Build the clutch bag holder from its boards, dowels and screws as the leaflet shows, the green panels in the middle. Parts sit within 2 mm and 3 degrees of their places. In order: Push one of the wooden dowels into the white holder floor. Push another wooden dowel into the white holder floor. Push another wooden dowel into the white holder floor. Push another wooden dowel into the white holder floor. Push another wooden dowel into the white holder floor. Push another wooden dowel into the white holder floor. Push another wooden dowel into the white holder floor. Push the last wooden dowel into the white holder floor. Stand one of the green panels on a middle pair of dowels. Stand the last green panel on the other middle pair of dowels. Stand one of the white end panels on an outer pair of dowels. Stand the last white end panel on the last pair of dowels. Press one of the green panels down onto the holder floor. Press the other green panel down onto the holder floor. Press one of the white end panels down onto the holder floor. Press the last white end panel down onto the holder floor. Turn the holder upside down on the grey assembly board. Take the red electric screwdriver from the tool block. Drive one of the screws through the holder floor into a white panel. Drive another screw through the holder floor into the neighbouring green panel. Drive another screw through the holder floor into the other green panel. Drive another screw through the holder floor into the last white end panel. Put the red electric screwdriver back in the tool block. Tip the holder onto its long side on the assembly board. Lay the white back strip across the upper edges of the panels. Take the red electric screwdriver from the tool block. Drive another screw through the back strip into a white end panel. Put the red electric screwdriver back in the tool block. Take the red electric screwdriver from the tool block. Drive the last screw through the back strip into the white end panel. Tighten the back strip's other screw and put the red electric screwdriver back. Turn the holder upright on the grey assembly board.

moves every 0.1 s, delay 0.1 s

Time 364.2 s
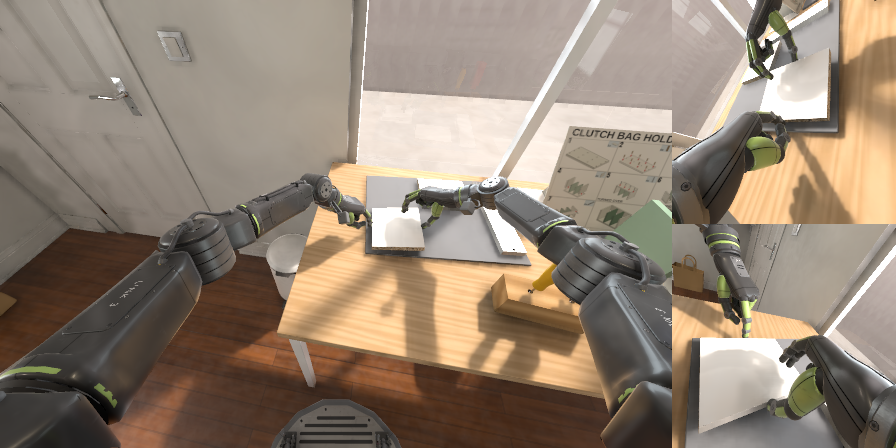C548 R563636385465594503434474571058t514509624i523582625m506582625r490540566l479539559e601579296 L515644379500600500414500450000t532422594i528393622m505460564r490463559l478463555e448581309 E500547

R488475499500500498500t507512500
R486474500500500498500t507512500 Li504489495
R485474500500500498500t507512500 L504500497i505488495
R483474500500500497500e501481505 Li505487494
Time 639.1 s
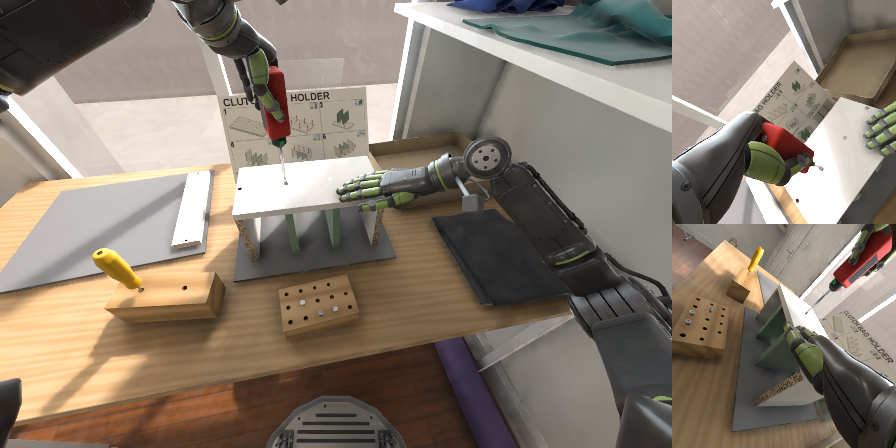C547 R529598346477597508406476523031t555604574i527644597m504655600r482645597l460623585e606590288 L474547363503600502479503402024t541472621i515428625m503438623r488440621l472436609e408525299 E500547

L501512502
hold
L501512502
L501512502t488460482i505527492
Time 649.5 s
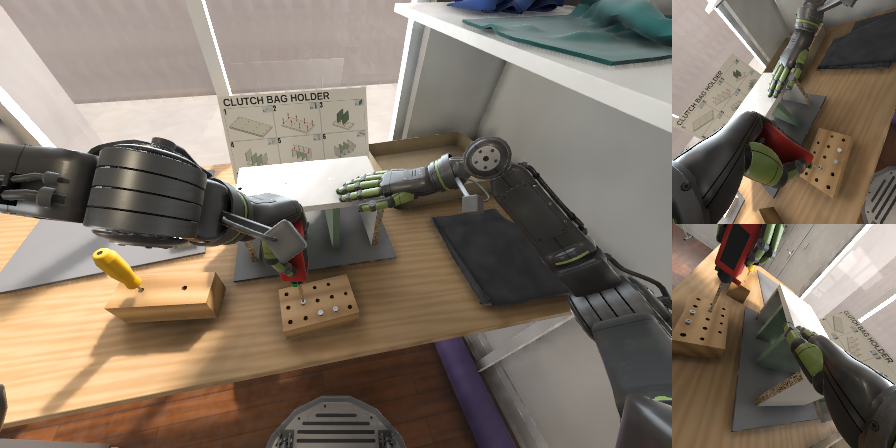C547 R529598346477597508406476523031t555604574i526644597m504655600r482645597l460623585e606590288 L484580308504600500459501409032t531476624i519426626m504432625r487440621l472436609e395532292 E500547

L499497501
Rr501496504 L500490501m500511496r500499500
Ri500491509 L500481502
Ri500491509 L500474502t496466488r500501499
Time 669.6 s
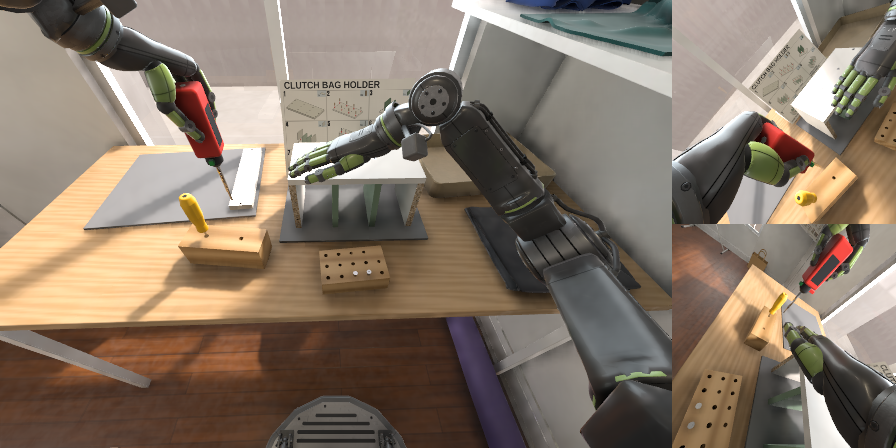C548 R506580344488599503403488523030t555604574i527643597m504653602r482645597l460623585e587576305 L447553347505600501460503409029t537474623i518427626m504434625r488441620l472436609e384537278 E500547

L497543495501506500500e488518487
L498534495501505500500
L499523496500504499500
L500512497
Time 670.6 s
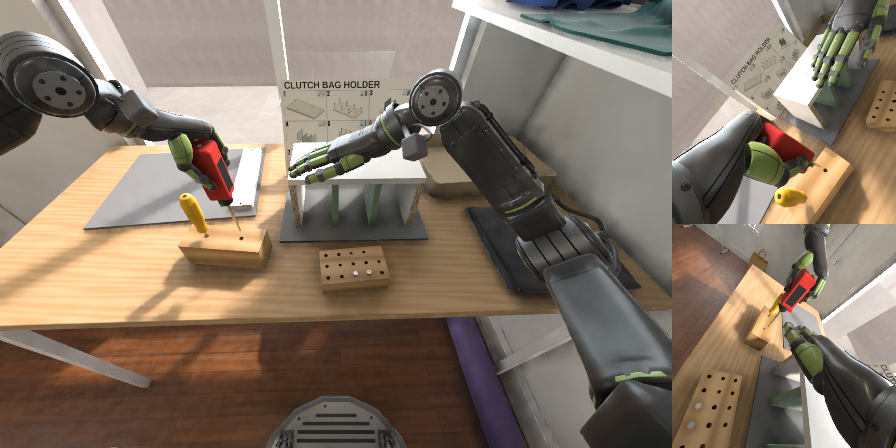C548 R506580344488599503403488523030t555604574i527643597m504653602r482645597l460623585e587576305 L445570346506600501452504412029t537474623i518427626m504434625r488441620l472436609e379545273 E500547

L504499500500500504500
L503499499500500504500
L502498499
hold
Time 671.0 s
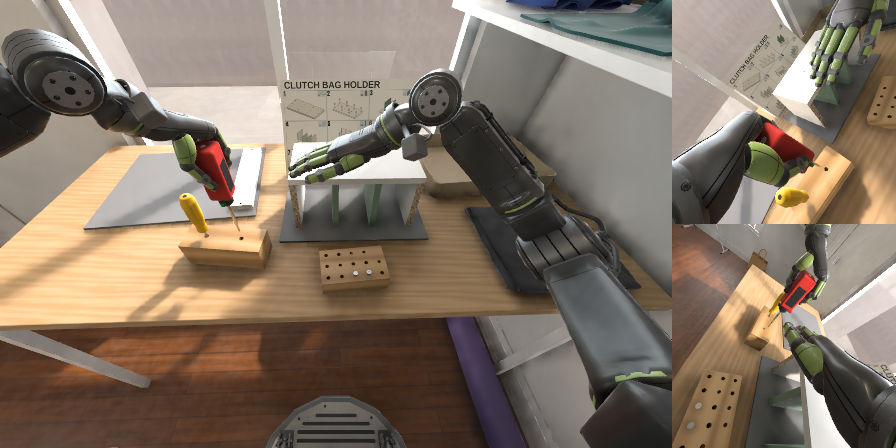C548 R506580344488599503403488523030t555604574i527643597m504653602r482645597l460623585e587576305 L446571346501600501452501412029t537474623i518427626m504434625r488441620l472436609e380544275 E500547

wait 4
L502497498
hold
hold
hold
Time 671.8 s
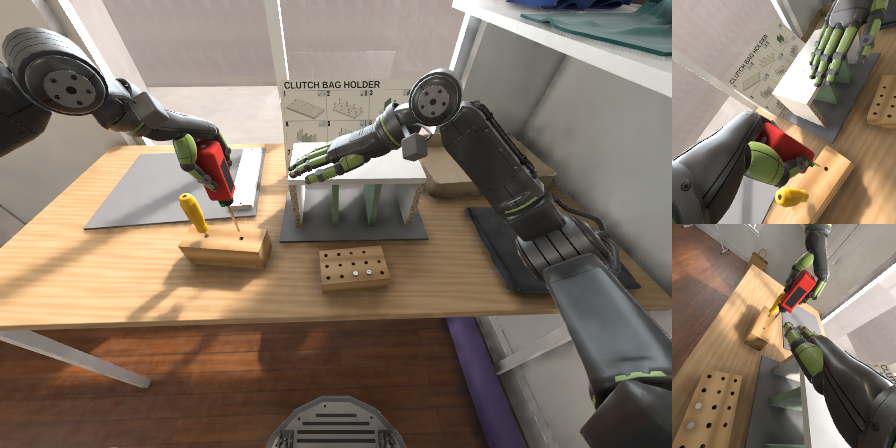C548 R506580344488599503403488523030t555604574i527643597m504653602r482645597l460623585e587576305 L446570346501600501452502412029t537474623i518427626m504434625r488441620l472436609e380544275 E500547

L503503495
L504508491
L503509493
L501508497
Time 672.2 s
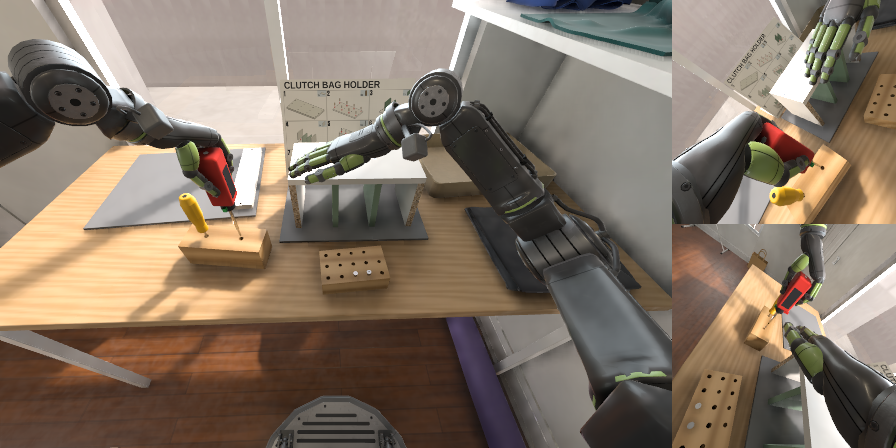C548 R506580344488599503403488523030t555604574i527643597m504653602r482645597l460623585e587576305 L447574344501600501452502412029t537474622i518427626m504434625r488441620l472436609e380545274 E500547

L501508499
L501506499
L501503499
hold
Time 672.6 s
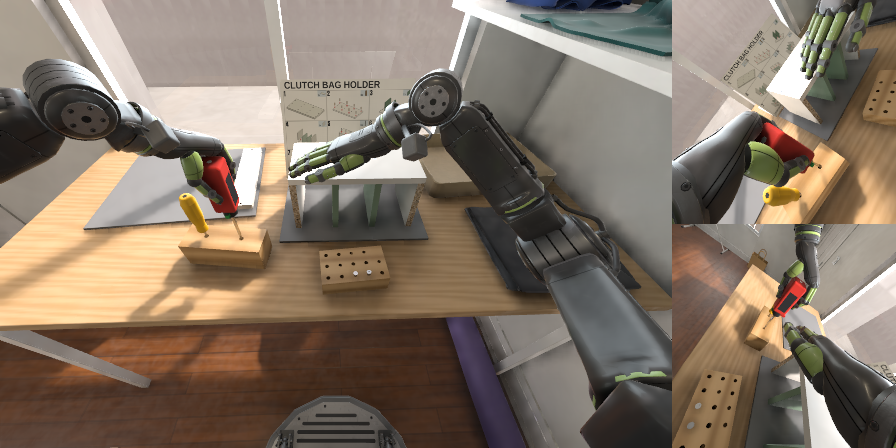C548 R506580344488599503403488523030t555604574i527643597m504653602r482645597l460623585e587576305 L447577344501600501452502412029t537474622i518427626m504434625r488441620l472436609e379546273 E500547

hold
hold
L501505499
L501514498
L501520498
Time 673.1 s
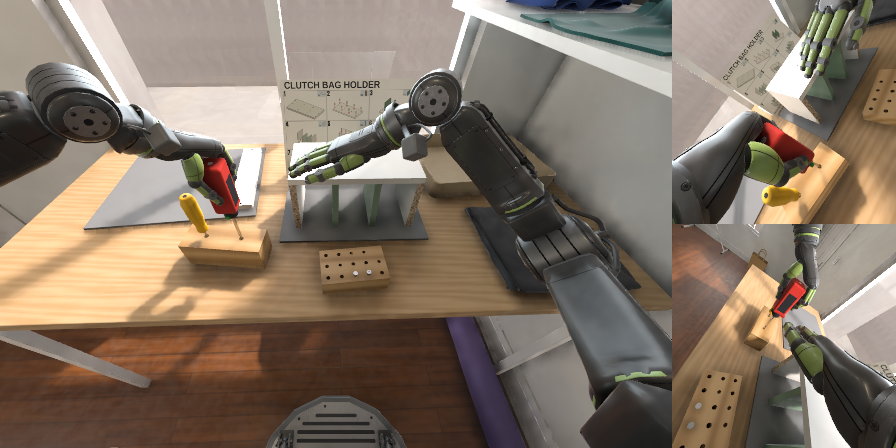C548 R506580344488599503403488523030t555604574i527643597m504653602r482645597l460623585e587576305 L447579344501600501452502412029t537474622i518427626m504434625r488441620l472436609e379547273 E500547

L501521499
L501519499
L501516498t496476493i501516496m500506498
L501509498t499492498i500506499m500502499
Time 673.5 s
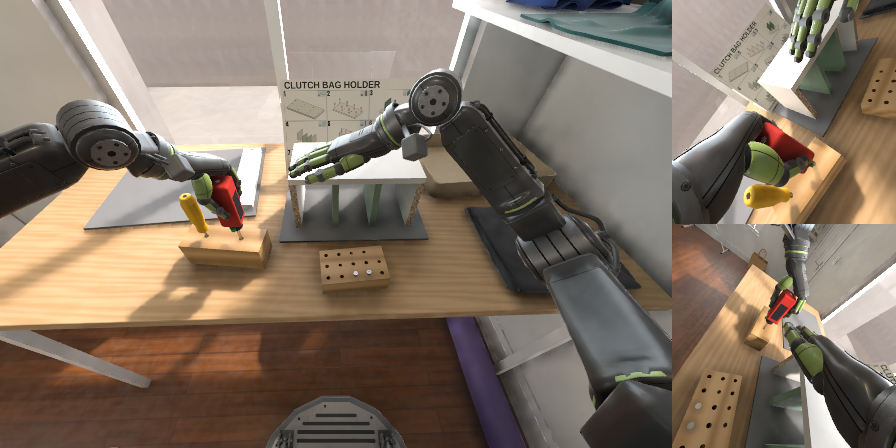C548 R506580344488599503403488523030t555604574i527643597m504653602r482645597l460623585e588576305 L447588344501600501452501412029t537474623i518427626m504434625r488441620l472436609e378550272 E500547

Lt500501500i500499500m500499500r500499500l500499500
Lt500503500i500497500m500497500r500496500l500496500
Lt500504500i500495500m500495500r500494500l500494500
Lt490517501i501484499m500485500r500481501l500480500
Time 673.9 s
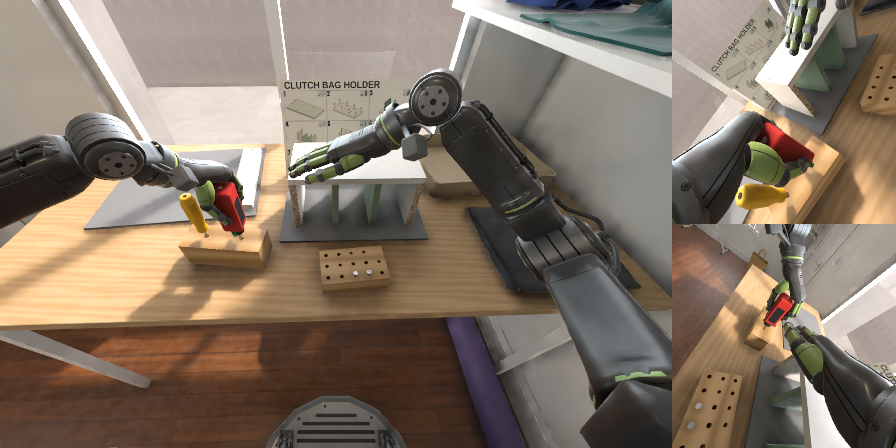C548 R506580345488599503403488523030t555604574i527643597m504653602r482645597l460623585e587576305 L447591344501600501452502412034t537477623i518424626m503432625r488439620l472434609e378551272 E500547

Lt485522501i502479499m501479500r500474502l499479500
Lt485516501i502488499l501484499
Lt488506500i502500500m500492500r500488500
Ll501497499
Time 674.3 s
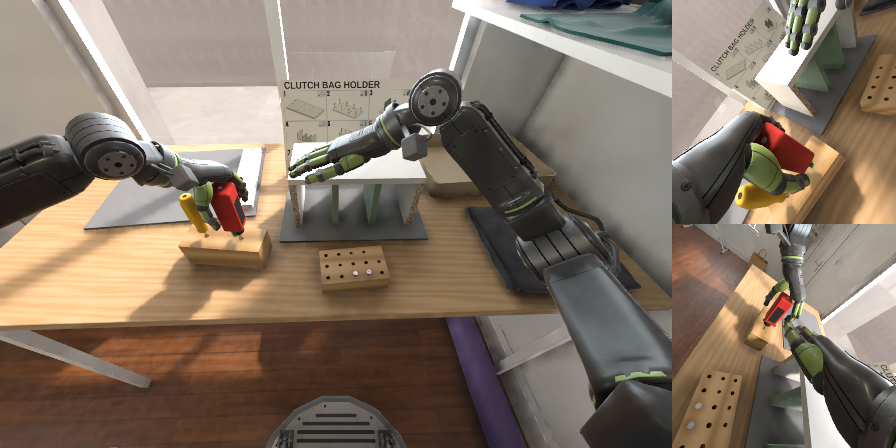C548 R506580345488599503403488523030t555604574i527643597m504653602r482645597l460623585e587576305 L447591344501600501452502412073t524497624i519405625m504412625r488414622l472411609e378551272 E500547

L501497499t495499500l500498499
L501490499
L501480500e502490502
L502469500
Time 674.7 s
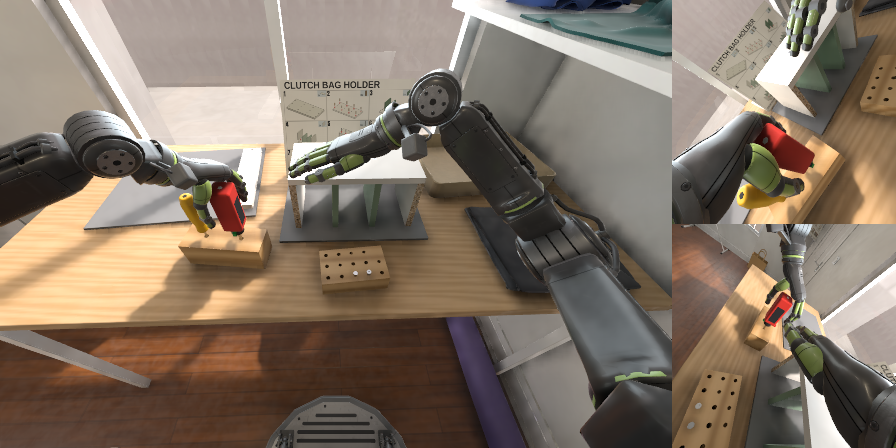C548 R506580345488599503403488523030t555604574i527643597m504653602r482645597l460623585e587576305 L447589344501600501452501412072t516497624i521409625m504410625r488409622l473410609e378551272 E500547

L501462499
L501459499
R502499499 L502460499499499499500t500504500i500496500m500496500r500496500l499493497
R507499500498503504500 L504464500497496496500
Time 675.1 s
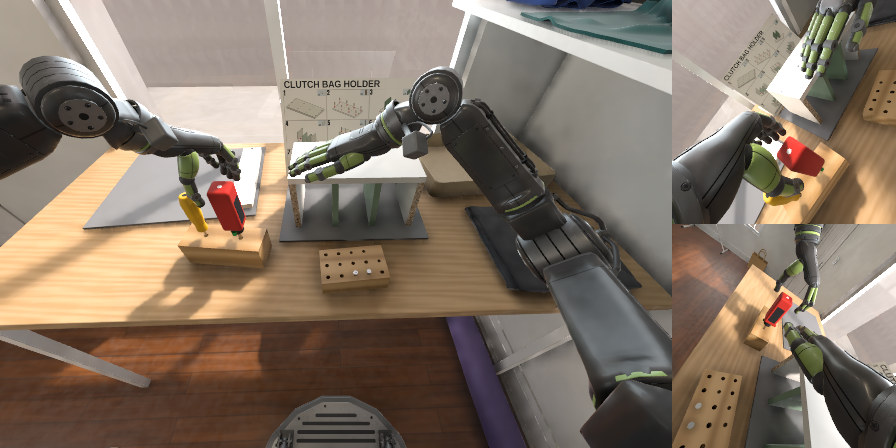C548 R506579345488599503403488523030t555604574i527643597m504653602r482645597l460623585e587576305 L447572344502600501452502412072t515497624i521409625m504410625r488409622l473411609e380543274 E500547

R515498501494506508500 L508469501494493493500
R530497502491509513500 L517477502490489488500
R545497503489511516500 L526485502488485485500
R553497503488512517500 L531492501487484484500
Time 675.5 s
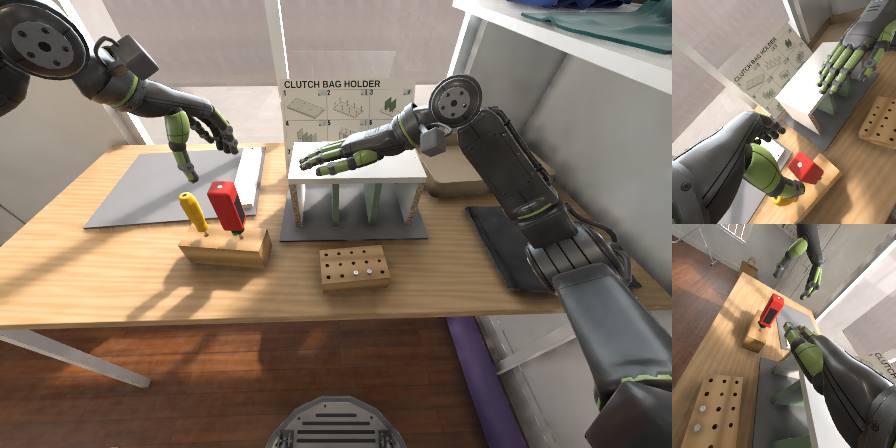C548 R512579345477597496408479532030t555604574i527643597m504653602r482645597l460623585e593580301 L451561344513599493461498408080t515500624i521405625m504406625r488406622l473408608e383540278 E500547

R554496502488511516500 L533495501488485484500e510495513
R553496502489511516500 L532498501488485484500
R553497502489511515500 L531500501488485485500
R553498502489511515500 L531502501488485485500
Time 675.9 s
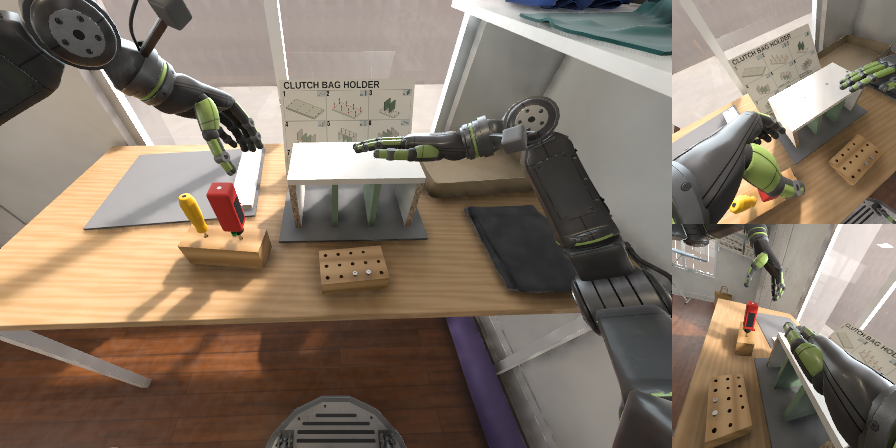C548 R537577346449585486425463554030t555604574i527643597m504653602r482645597l460623585e610588284 L467559345542588479485484402080t515501624i521405625m504406625r488406622l473408608e388539285 E500547

R553497503489511515500 L532501501488485484500
R553497502489510515500 L532502500488485484500
R552497502488510516500 L531503499488485484500e508502509
R550498502488511516500 L530504499488485484500e507502508
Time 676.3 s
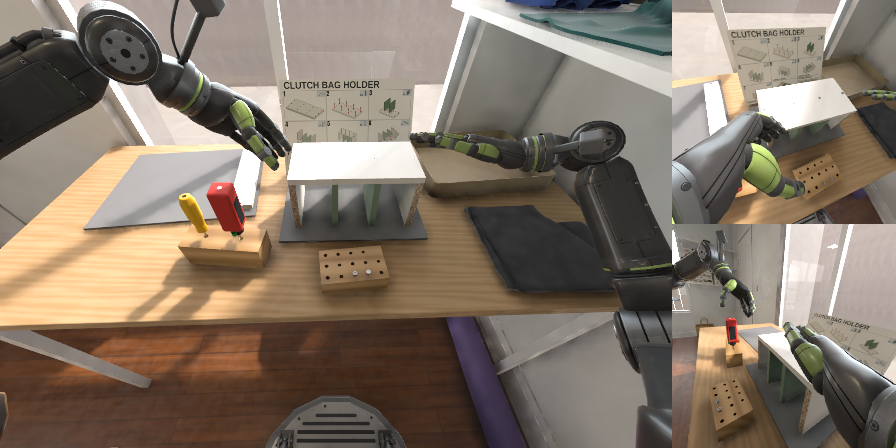C548 R560576348428567483444458572030t555604574i527643597m504653602r482645597l460623585e617590273 L482559345566571476501468405080t515501624i521405625m504406625r488406622l473408608e392540290 E500547

R546498501488512516500 L527503499488485484500
R533498500490510514500 L519503499489487486500
R518499500492507510500 L510502499492490489500
R507499500496504505500 L503500499496494494500
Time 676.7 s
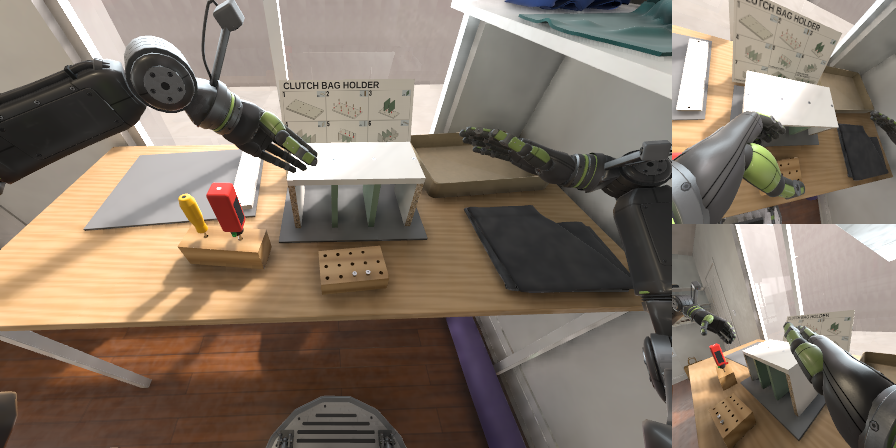C548 R577575349412546487467461586030t555604574i527643597m504653602r482645597l460623585e619592266 L493560346584551481511450414080t515501624i521405625m504406625r488406622l473408608e393543292 E500547

R500499499 L499499499498498498500
hold
hold
hold
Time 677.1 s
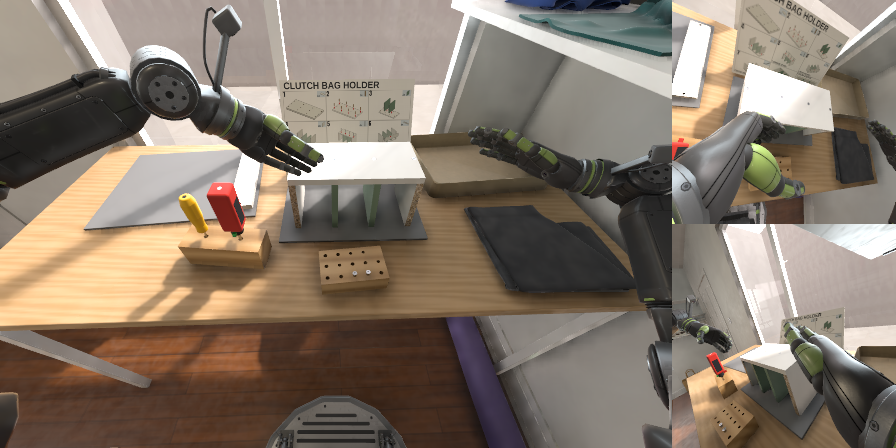C548 R578575349411543488470462587030t555604574i527643597m504653602r482645597l460623585e620593265 L494560346586547483512447416080t515501624i521405625m504406625r488406622l473408608e393543292 E500547

hold
R498498499 L498499499
R497498499 L497500499
hold
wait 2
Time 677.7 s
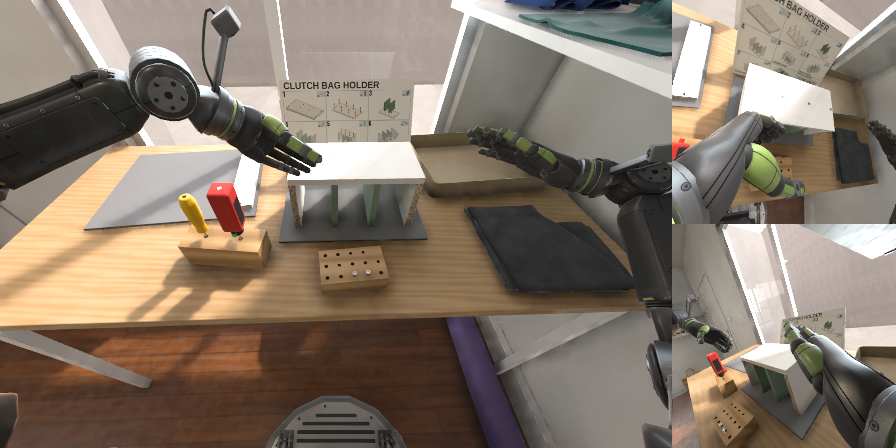C548 R577575349411543488470462587030t555604574i527643597m504653602r482645597l460623585e620593265 L493561346586547483512447416080t515501624i521405625m504406625r488406622l473408608e393543291 E500547

B501502499
B505509495
B512520488
B519531482
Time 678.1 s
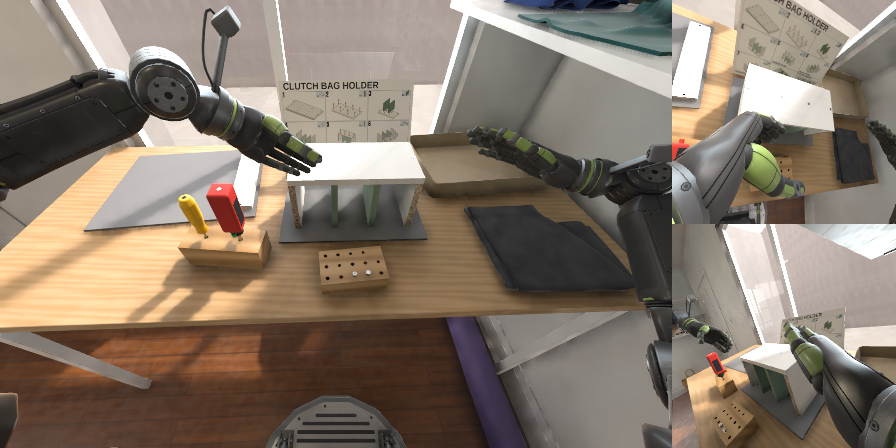C548 R577575349410543488470461587030t555604574i527643597m504653602r482645597l460623585e617593266 L493560346586548483512448416080t515501624i521405625m504406625r488406622l473408608e390543294 E500547

L494500502 B524540477
B528546474
B532551471
B533553469
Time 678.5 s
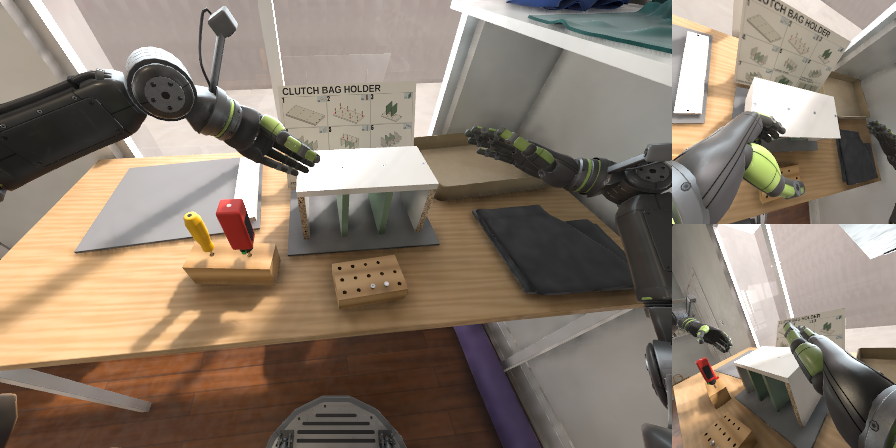C548 R577575349411543488470462587030t555604574i527643597m504653602r482645597l460623585e617593266 L493561346586547483512447416080t515501624i521405625m504406625r488406622l473408608e390543295 E500547

B533552468
B531550470
B528545474
B523538478
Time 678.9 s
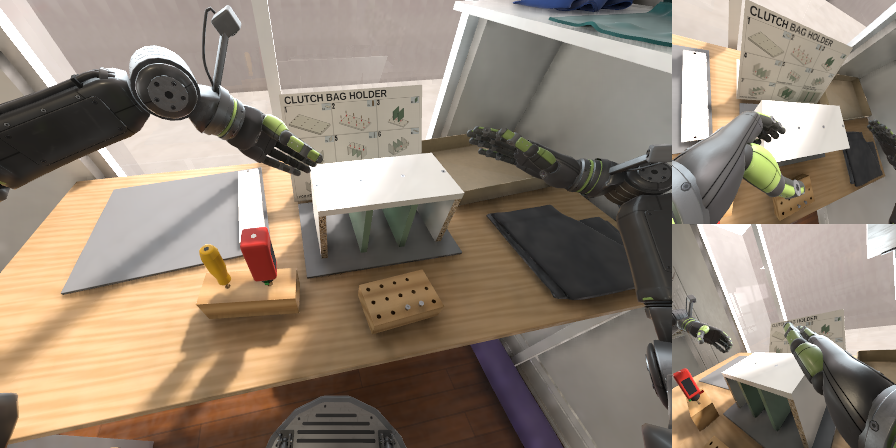C548 R578575349411543488470462587030t555604574i527643597m504653602r482645597l460623585e618593265 L494561346586547482512447416080t515501624i521405625m504406625r488406622l473408608e392543293 E500547

B518529483
B511519489
B505508495
hold
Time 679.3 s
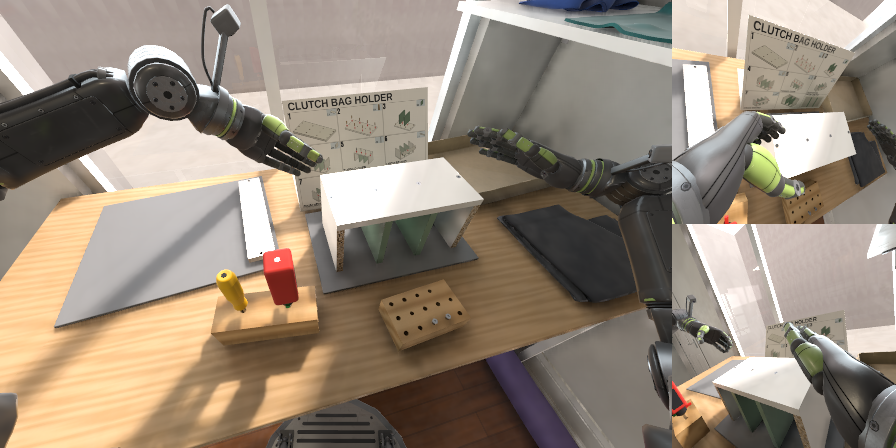C548 R578574348411544488470462587030t555604574i527643597m504653602r482645597l460623585e621592264 L494561345586547482512447416080t515501624i521405625m504406625r488406622l473408608e394543290 E500547

hold
hold
hold
hold
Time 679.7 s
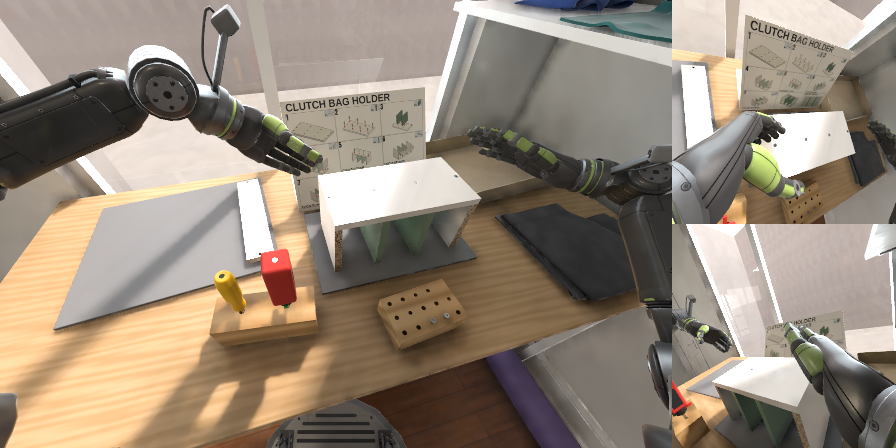C548 R577575349411543488470462587030t555604574i527643597m504653602r482645597l460623585e619593265 L493560346586548483512448416080t515501624i521405625m504406625r488406622l473408608e392543292 E500547

hold
hold
hold
R500501499498502503500 L498502499498497497500
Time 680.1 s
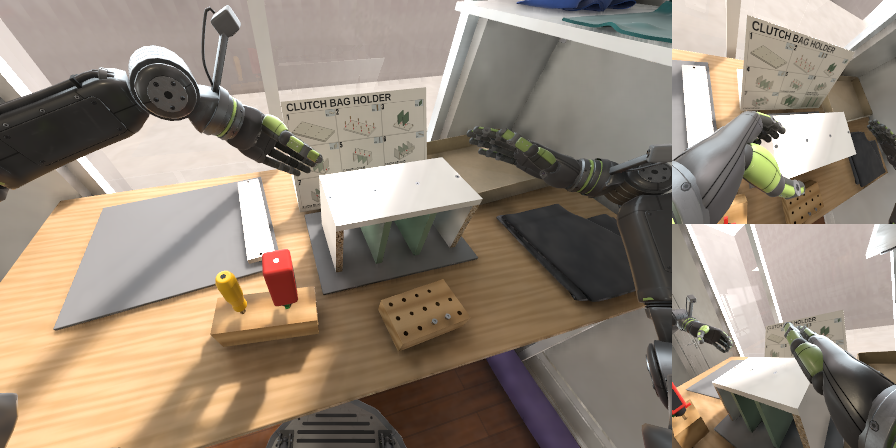C548 R577575349411543488470462587030t555604574i527643597m504653602r482645597l460623585e620593265 L493561346586547483512447416080t515501624i521405625m504406625r488406622l473408608e393543291 E500547

R500504500496504506500 L495507499495494494500
R500508500494506508500 L491514498493492492500
R501511500493507510500 L489520498492491490500
R502513501492508512500 L487524498492490488500
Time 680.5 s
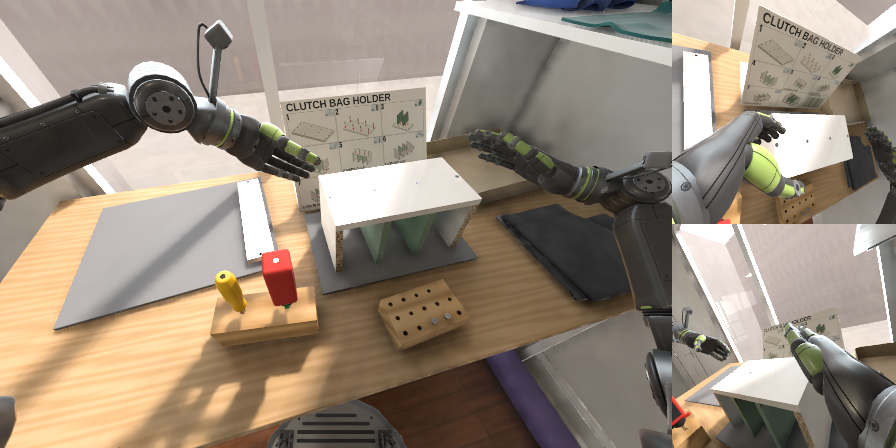C548 R578577349407536491478465591030t555604574i527643597m504653602r482645597l460623585e619595262 L492564346591540486514441420080t515501624i521405625m504406625r488406622l473408608e390546289 E500547

R502515501492509512500 L487526499491489488500
R501516501492508511500 L487528499491489489500
R501517501492508511500 L488529498491489489500
R501517501492508512500 L490530498491489488500
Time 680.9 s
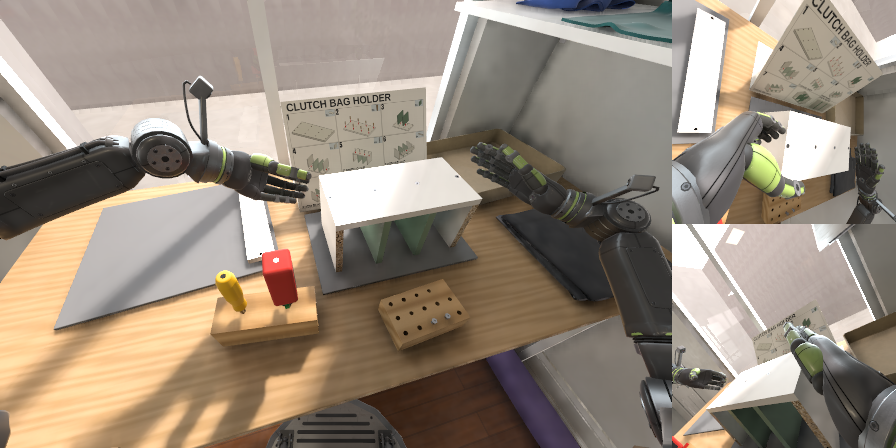C548 R579584351401516501497475597030t555604574i527643597m504653602r482645597l460623585e617603254 L486576346598520499515427433080t515501624i521405625m504406625r488406622l473408608e383556281 E500547

R499518500492508512500 L492531499491489489500e495512491
R497518499492508511500 L497531499492490490500e498512495
R496518498493507509500 L502530500494491491500e501514499
R495524498495504505500 L506532501499495495500e504514504
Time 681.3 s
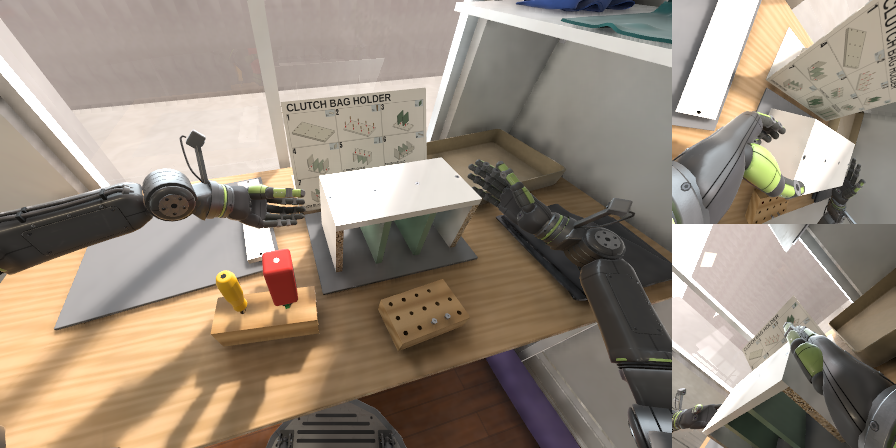C548 R579592351401499512512488598030t555604574i527643597m504653602r482645597l460623585e613610247 L484590347599505513511417445080t515501624i521405625m504406625r488406622l473408608e382562279 E500547

R495531498497501501500 L509534501505498500500
R496529499498500500500 L509529500506500501500
R497520499498500500500 L506521500505500501500
R498510498 L503511500503500501500
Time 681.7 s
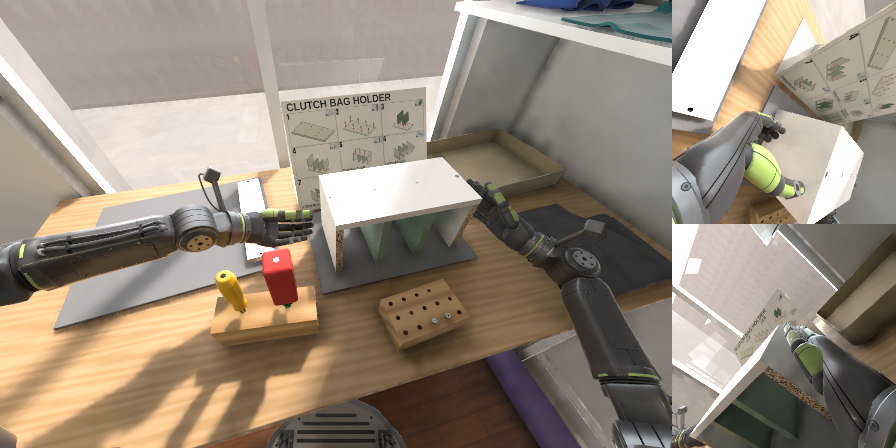C548 R577603351401497515515493599030t555604574i527643597m504653602r482645597l460623585e609614246 L488603348599502516511420441080t515501624i521405625m504406625r488406622l473408608e385569281 E500547

hold
hold
hold
hold
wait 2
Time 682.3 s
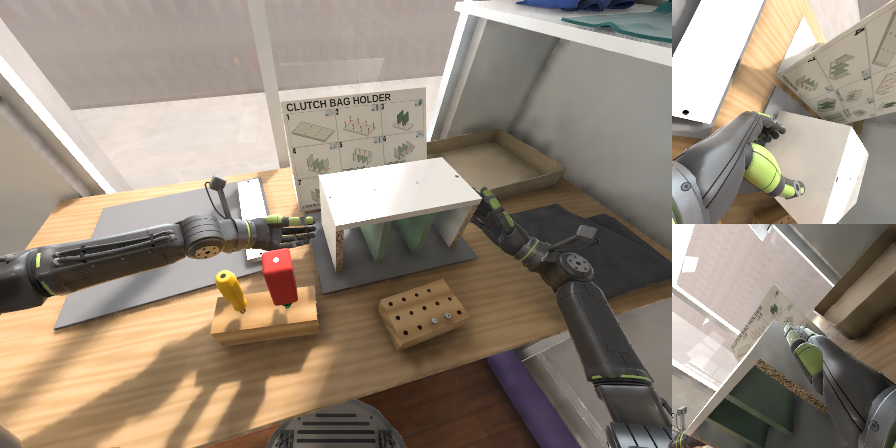C548 R577605351401497515515494599030t555604574i527643597m504653602r482645597l460623585e609614246 L488605348599503516512421440080t515501624i521405625m504406625r488406622l473408608e385570281 E500547

R500499500 L500499500
hold
hold
hold
R492500498 L506500502
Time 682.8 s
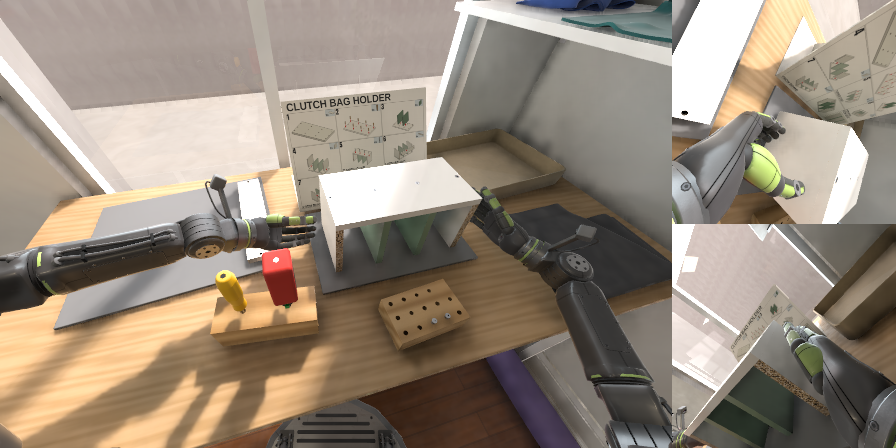C548 R577605351401497515515494599030t555604574i527643597m504653602r482645597l460623585e609614246 L488605349599503516512421440080t515501624i521405625m504406625r488406622l473408608e385570281 E500547

R483501497500499500500e499501497 L512500504
R480501497 L514501504500499500500
R482501496 L512500503
R484500495 L511499502
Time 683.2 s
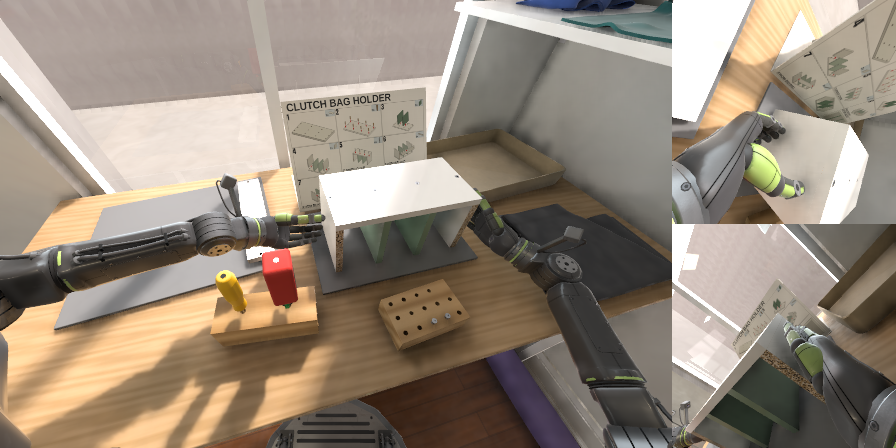C548 R569606350401497514514494599030t555604574i527643597m504653602r482645597l460623585e608615244 L494606351598503517513421440080t515501624i521405625m504406625r488406622l473408608e389574285 E500547

R486499495 L511498502
R486499496 L513499502
R484499496 L515499501i501501500
R485499495t503499501r501497504 L514498499
